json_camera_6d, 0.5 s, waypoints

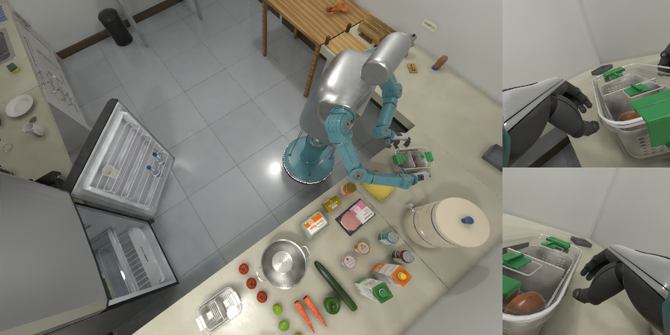R 1010 39 1315, 41 -7 91, 90 -9 -42, 30, tips 15 24 125, 21 69 126, 4 69 125. L 965 -134 1384, 49 57 66, -86 41 30, 30, tips 15 -25 124, 22 -69 126, 4 -69 125. Base. Camera 1974, -6 -36 -93
{"right": {"position": [1.010, 0.039, 1.315], "rotation": [-0.110, -0.994, -0.027, 0.904, -0.089, -0.418], "gripper": 0.030, "thumb": [0.015, 0.024, 0.125], "index": [0.021, 0.069, 0.126], "middle": [0.004, 0.069, 0.125]}, "left": {"position": [0.965, -0.134, 1.384], "rotation": [0.097, 0.714, -0.693, -0.865, 0.405, 0.296], "gripper": 0.030, "thumb": [0.015, -0.025, 0.124], "index": [0.022, -0.069, 0.126], "middle": [0.004, -0.069, 0.125]}, "base": [0.000, 0.000, 0.000]}

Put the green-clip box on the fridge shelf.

{"right": {"position": [1.005, 0.021, 1.337], "rotation": [-0.074, -0.997, -0.029, 0.901, -0.054, -0.431], "gripper": 0.030, "thumb": [0.015, 0.024, 0.125], "index": [0.021, 0.069, 0.126], "middle": [0.004, 0.069, 0.125]}, "left": {"position": [0.972, -0.108, 1.388], "rotation": [0.061, 0.719, -0.692, -0.875, 0.372, 0.310], "gripper": 0.030, "thumb": [0.015, -0.025, 0.124], "index": [0.022, -0.069, 0.126], "middle": [0.004, -0.069, 0.125]}, "base": [0.000, 0.000, 0.000]}
